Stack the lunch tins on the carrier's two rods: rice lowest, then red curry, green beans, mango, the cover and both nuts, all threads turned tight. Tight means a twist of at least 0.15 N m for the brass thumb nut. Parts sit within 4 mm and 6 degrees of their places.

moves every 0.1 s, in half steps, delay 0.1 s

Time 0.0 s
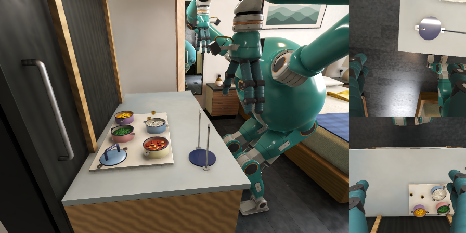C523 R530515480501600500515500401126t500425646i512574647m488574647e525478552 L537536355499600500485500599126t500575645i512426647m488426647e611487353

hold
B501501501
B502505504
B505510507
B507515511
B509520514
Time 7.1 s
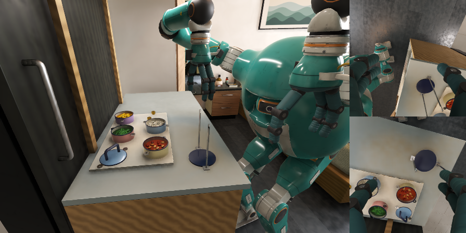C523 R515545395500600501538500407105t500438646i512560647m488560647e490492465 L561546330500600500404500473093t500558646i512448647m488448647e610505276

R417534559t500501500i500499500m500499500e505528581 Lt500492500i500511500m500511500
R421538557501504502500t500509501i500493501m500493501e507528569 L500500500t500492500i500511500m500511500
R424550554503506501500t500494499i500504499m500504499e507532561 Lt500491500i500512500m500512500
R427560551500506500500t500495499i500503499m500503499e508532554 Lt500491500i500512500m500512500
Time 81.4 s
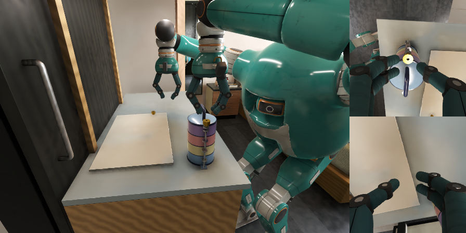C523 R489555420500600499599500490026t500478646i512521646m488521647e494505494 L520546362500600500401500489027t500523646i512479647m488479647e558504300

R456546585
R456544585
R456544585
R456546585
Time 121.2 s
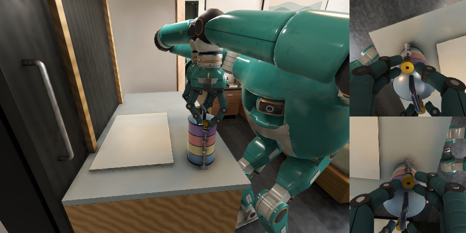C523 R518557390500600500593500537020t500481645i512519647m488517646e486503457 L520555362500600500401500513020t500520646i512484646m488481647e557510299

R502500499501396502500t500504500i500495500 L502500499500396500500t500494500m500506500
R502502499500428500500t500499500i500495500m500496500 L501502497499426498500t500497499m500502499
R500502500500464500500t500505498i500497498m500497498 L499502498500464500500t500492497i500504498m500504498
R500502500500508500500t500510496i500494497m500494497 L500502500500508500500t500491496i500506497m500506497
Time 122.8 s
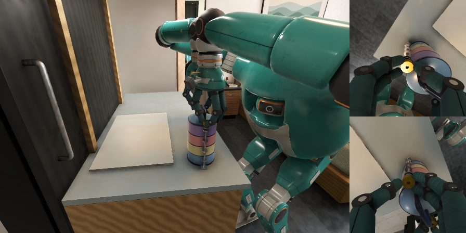C523 R518556390500600500595500469016t500482645i512516646m488514646e487499458 L520555362500600500432500573016t500518645i512486646m488484646e556513299

R502502499500406500500i500501500 L499500498500406500500i500498500
R500502500502394499500e494520494 L499500498500394500500i500498500e508478499
R500500500502392499500t500504500i500496500m500497500 L499500498500392500500t500496500i500502501m500504500
R502498499500392500500t500505500 L501500497500390500500t500495500i500503501
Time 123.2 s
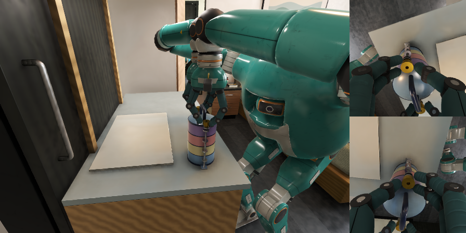C523 R518557390500600500593500537019t500481645i512518646m488516646e486503457 L520555362500600500401500513019t500519645i512484646m488482646e557510299

R502500499500396500500i500496500m500496500e495518493 L502500499500396500500
R502502499500426500500t500501499i500499500m500501500 L502502499498426501500t500501500i500504500m500501500
R500502500500464500500t500505498i500496499m500498499 L502502499500464500500t500495498i500502499m500503499
R500504500500508500500t500510496i500493497m500494498 L500502500500508500500t500490496i500505498m500507498
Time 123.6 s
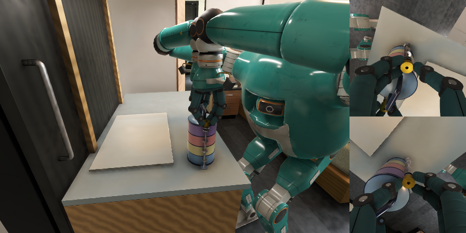C523 R518556390500600500556500583014t500483646i512516647m488514646e485507456 L520555362500600500411500454015t500517646i512486647m488484647e558507299

R500502500500544500500t500513495i500491496m500491497 L498502501500544500500t500488495i500505497m500508497
R500500500500576500500e505482502 L498500501500576500500t500491497i500504499m500506498
R498500501500596500500t500512495i500490497m500492497 L501500502500596500500t500491497i500504499m500507498
R498500501500604500500 L501500502500604500500
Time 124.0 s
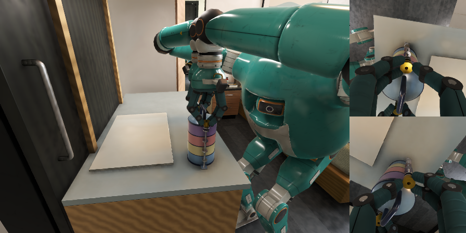C523 R518557390500600500582500558011t500485645i512514646m488512646e485506456 L520555362500600500401500489012t500515645i512488646m488485646e558508298

R500500500500606500500e506478506 L501500502499606498500
R501500502500606500500 L501500502499606498500t500490496i500505498m500508497e494512502
R501500502498600501500t500509496i500493497m500495498 L501500502500600500500t500492497i500504499m500506498
R500498500498568501500t500503499i500498499m500498499 L503498501500568500500t500497499i500501499m500502499
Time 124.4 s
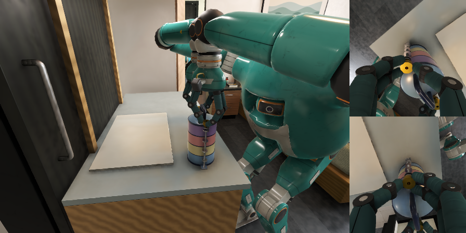C523 R518557390500600500599500483011t500485645i512514646m488512646e486501457 L519555362500600500422500562011t500515645i512488646m488486646e556512299

R500496500500530500500t500499500i500501500m500501500 L503496501500532500500t500501500i500499500m500499500
R500498500500510500500t500498500i500502500m500502500 Lt500502500i500498500m500498500
Rt500497500i500503500m500503500 Lt500503500i500497500m500496500
Ri500503500m500503500 L500498500500500500500t500503500i500497500
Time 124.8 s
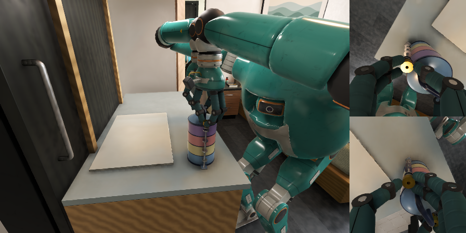C523 R518556390500600500592500461015t500483645i512516646m488513646e487500458 L520555362500600500438500578015t500518646i512486646m488484646e556513299

L500500500i500497500
R500500500500496500500t500499500m500503500 L500500500500498500500i500497500
R500500500500484500500t500499500m500503500 L500500500500484500500i500497500
R501500497500466500500t500499500m500503501 L499500498500466500500
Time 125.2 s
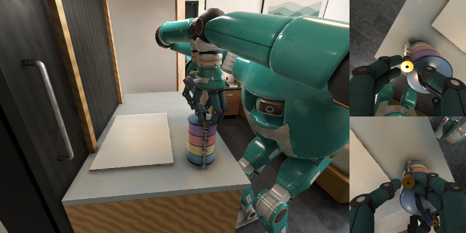C523 R518556390500600500593500464020t500481645i512519647m488517646e487500458 L520555362500600500437500577021t500520646i512483646m488481647e556513299

R501500497502436499500t500499500e497508492 L499500498500436500500
R501500497502412499500 L499502498500410500500
R502502499500400500500 L499502498500400500500i500499500
R502502499500398500500e495518498 L501502497500398500500e506480498
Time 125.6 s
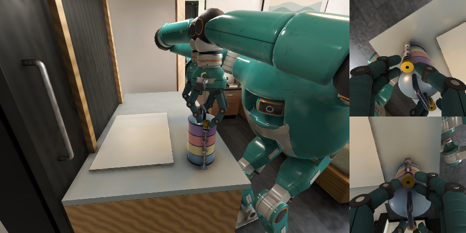C523 R518556390500600500599500515022t500480645i512519647m488519647e486502457 L520555362500600500406500535022t500520646i512481646m488481647e557511299

R501500502500398500500 L502498499500398500500
R503500501500402500500t500504500i500496500m500495500 L502498499500402500500t500495500i500504500m500504500
R502502499500428500500t500505500i500495500 L500502500500428500500m500505500
R500502500501458502500m500494500e499502498 L499504498500458500500t500494500i500504500
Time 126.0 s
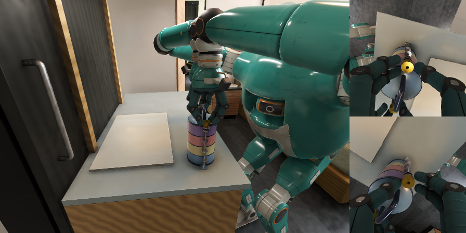C523 R518557390500600500564500577019t500481645i512517647m488517647e485507456 L520555362500600500407500464019t500518646i512482646m488482647e558508299

R500502500500482500500t500501500i500498500m500498500 L502502499500482500500t500500499i500504500m500505500
Rt500505498i500496498m500496498 Lt500498499i500500501m500501499
R500500500500500500500t500510496i500491497m500493497 Lt500492497i500503499m500505498
Rt500515493i500488495m500490495 Lt500486495i500507497m500508497
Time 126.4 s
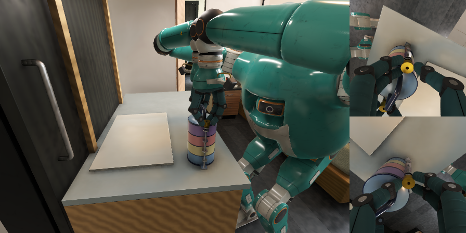C523 R518557390500600500554500584014t500483645i512516647m488513646e485507456 L520555362500600500412500453016t500518646i512485647m488485647e559507298

R500500500500502500500t500510496i500491497m500494498 L500500500500502500500t500485494i500508496m500510496
R500500500500510500500 L500500500500510500500t500485494i500507497m500511496
R500498500500522500500 L500500500500522500500m500512496
R500498500500546500500 L501500502500546500500t500486494
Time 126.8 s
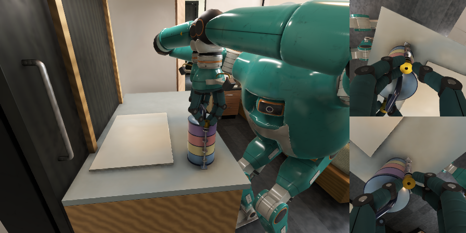C523 R518557390500600500557500582011t500485645i512515646m488512646e485507456 L520555361500600500411500455011t500515645i512488645m488485646e558507298

R500500500500568500500 L501500502500568500500
R500500500500578500500e506482504 L501498502500580500500e496504499
R500498500500580500500 L501498502500582500500
R500498500498582501500 L501500502500582500500
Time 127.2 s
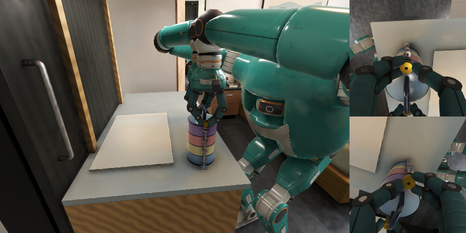C523 R518557390500600500590500543012t500485645i512515646m488512646e485505456 L519555362500600500400500506011t500515645i512488645m488485647e558509299

R500500500498580501500 L501500502500580500500
R500500500500580500500e506482504 L503498501500580500500
R500500500500574500500 L503498501500576500500
R500498500500546500500t500511496i500490497m500494498 L503500501500548500500
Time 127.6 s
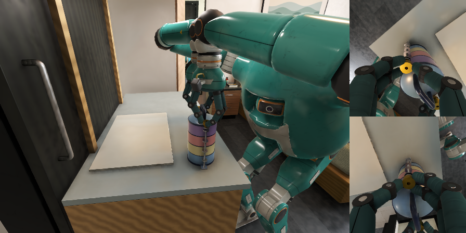C523 R518557390500600500599500485011t500485645i512515646m488512646e486501457 L519555362500600500421500561011t500515645i512488645m488485646e557512299

R500498500500518500500t500509497i500491497m500495499 L502500499500518500500
hold
Rm500495498 L502498499
Rt500507497i500493497m500496498 Lt500489496i500505499m500509497
Rt500503499i500498499m500499499 Lt500496499i500502500m500503499
R502498499500496500500t500499500i500501500m500501500 L502498499500496500500t500501500i500499500m500499500
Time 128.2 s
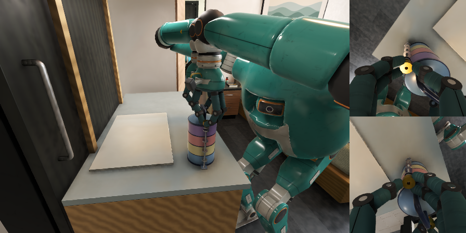C523 R518557390500600500596500471012t500485645i512515647m488512646e487500457 L519555362500600500430500572011t500515645i512488645m488485647e556513299

R502496499500484500500t500498500i500502500m500502500 L502496499500484500500t500502500i500498500m500498500
R502496499500466500500t500497500i500503500m500504500 L502496499500466500500t500503500i500496500m500497500
R502500499500440500500i500503500e497506499 L501498497500440500500m500497500
R500502500500420500500t500498499 L499500498500418500500t500502499
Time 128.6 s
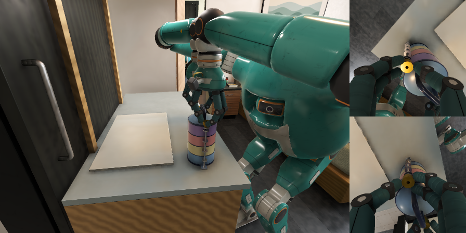C523 R518556390500600500599500484016t500482645i512517647m488514646e487501457 L520555362500600500422500562016t500518646i512486646m488483647e556512299

R500502500500410500500t500499500 L499502498498410501500
R502502499500406500500m500503500 L500502500498408501500e506480500
R502500499500406500500e497514492 L502500499501406502500i500498500
R503500501501412502500t500503501i500495500m500497501 L502500499500410500500t500497501i500502501m500505500
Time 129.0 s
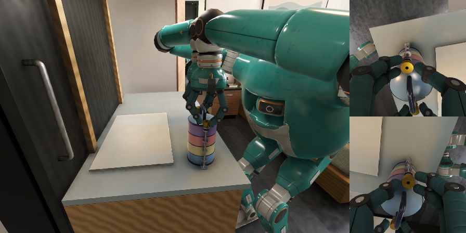C523 R518557390500600500592500538020t500480645i512519647m488516646e485505456 L520555362500600500401500512020t500519645i512484646m488481647e557509299

R502500499500434500500t500505500 L501500497500434500500t500496501i500503501
R500504500502460499500t500505500i500495500 L500502500500460500500m500506500
R500502500500482500500t500501500i500499500m500499500 L500502500500482500500t500497500i500501500m500502500
Rt500504498i500496498m500497498 Lt500496498i500502499m500504498
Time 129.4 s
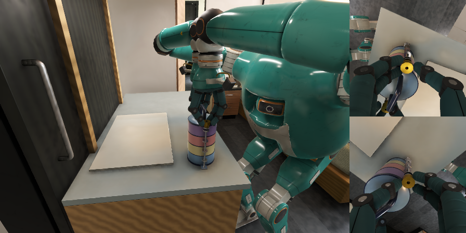C523 R518557390500600500556500583015t500483646i512516647m488514647e485507455 L520555361500600500411500455015t500517646i512485647m488484647e559506298

R500500500500500500500t500508496i500493497m500494497 Lt500492496i500505498m500506497
Rt500512495i500491496m500492497 Lt500492496m500507497
R500500500500502500500t500510496i500492497m500495498 L500500500500502500500t500493498
R500500500500510500500 L500498500500510500500t500492498i500504499m500508498
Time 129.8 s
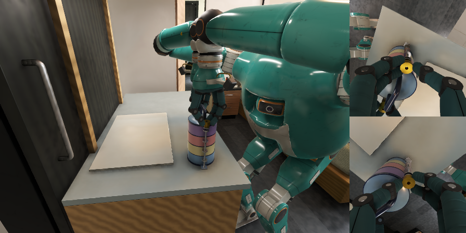C523 R518557390500600500554500584012t500485645i512515646m488512645e485508455 L520555361500600500412500453012t500515645i512487646m488485646e559507299

R500500500500522500500i500492497 L500498500500522500500t500491497i500505498m500509497
R500500500500546500500 L500500500500546500500t500490496i500506498
R500500500500568500500e505480507 L500500500500568500500m500509497
R498500501500578500500 L501500502500578500500i500505498
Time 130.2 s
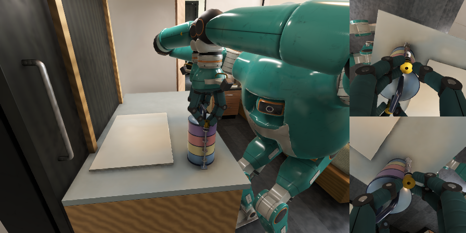C523 R518557390500600500569500573011t500485645i512515646m488511645e485507456 L520555361500600500405500470011t500515645i512488646m488485647e558508299

R498498501500580500500 L501500502500580500500
R498500501500580500500 L501500502500580500500t500489495m500510496
R500500500500580500500 L501500502500582500500t500488495i500506498m500511496
R500498500500580500500e506482504 L501498502500580500500t500489495i500505498m500510496e494506500
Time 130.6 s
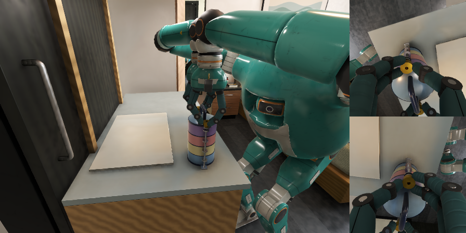C523 R518557390500600500598500522011t500485645i512515646m488511645e486503457 L520555362500600500404500528011t500515645i512489646m488486647e557511299

R501500502500576500500 L501500502499574498500t500488495i500506498m500511496
R501498502498548501500 L501500502500548500500t500490496i500504499m500509497
hold
R502500499500502500500i500492497 L502498499
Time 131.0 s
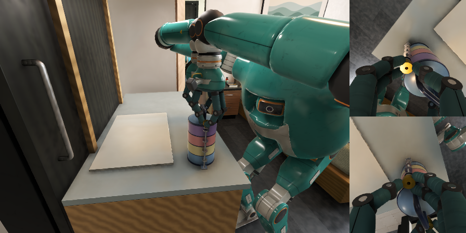C523 R518557390500600500596500472011t500485645i512515646m488511645e487501458 L519555362500600500429500571011t500515645i512488646m488486647e556513299

Li500505498
Rt500507498i500494498m500497499 Lt500493497i500504498m500507497
R502498499t500502499i500498499m500499499 Lt500497499i500501499m500502499
R500496500500498500500t500499500i500501500m500501500 L502498499500498500500t500501500i500499500m500499500
R500496500500484500500t500498500i500502500m500502500 L502496499500484500500t500502500i500497500m500498500
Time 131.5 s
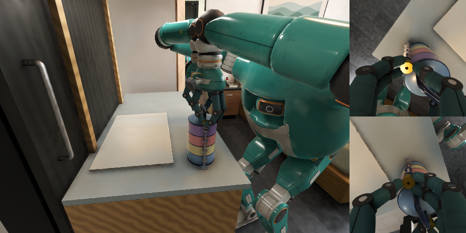C523 R518557390500600500596500471012t500484645i512515646m488511645e487501457 L519555362500600500430500571012t500516645i512488646m488485647e556513299

R502496499500466500500t500497500i500503500m500503500 L502496499500466500500t500503500i500496500m500496500
R502500499500440500500e499506496 L500498500500442500500t500503499i500496500m500496500
R502502499500420500500m500502500 L499500498500420500500m500497500
R502500499500410500500m500503500 L499502498500408500500t500501500i500497500
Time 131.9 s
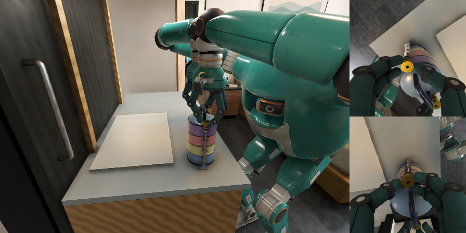C523 R518556390500600500600500505018t500481645i512518646m488514645e486502457 L520555362500600500411500545020t500519645i512484646m488481647e557511299

R500500500500408500500m500504501 L500502500500406500500e508482497
R500500500501406502500i500501500 L502500499500408500500i500498501
R503502501501410502500t500504500i500496500m500498501e498510494 L502500499500412500500t500497500i500503501m500504500
R503502501502434499500 L501502497500434500500t500495500m500505500
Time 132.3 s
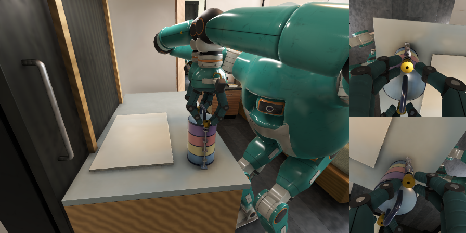C523 R518556390500600500574500567020t500481645i512519646m488518646e485506456 L520555362500600500403500478022t500520645i512482646m488481647e558508299

R500502500502462499500t500504500 L499502498500460500500i500505500m500505500
R500502500500482500500t500499500i500495500m500496500 L500500500500482500500t500495500i500505500m500505500
Rt500503499i500498499m500499499 Lt500496498i500504498m500504498
Rt500509497i500493498m500495498 Lt500491496i500507497m500509496
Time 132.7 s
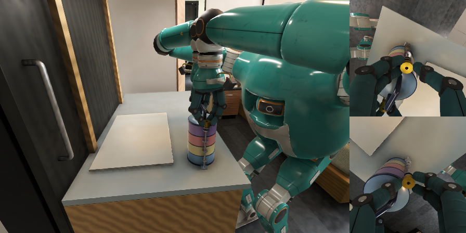C523 R518557390500600500554500584015t500483646i512516647m488514646e485507455 L520555361500600500412500453014t500517646i512487647m488484647e559507298

Rt500515494i500490496m500491496 Lt500488494i500508496m500510495
Rt500515494i500489496 Lt500491496i500504498m500508497
Ri500488496m500491497 Lt500490496i500505498m500509497
Rt500510497i500491497m500495499 Li500504499
R503500501
Rt500510496i500492497
Ri500491497m500495498
Rt500513494i500490496m500494497
Rt500514494i500489496m500492497
R502500499500506500500t500515494 L501500502500504500500
